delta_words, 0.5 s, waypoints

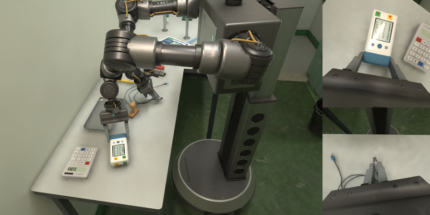R -50 718 877, 49 87 7, 12 1 -99, 10. L -210 715 615, 8 89 -46, -98 0 -18, 70. Base. Camera 750, -3 67 74, 100 4 0

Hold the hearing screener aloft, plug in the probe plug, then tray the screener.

R left 29 up 95 away 37 tipaway 6 cw 19 close 10 L right 8 up 88 away 18 cw 13 close 10 B500500500
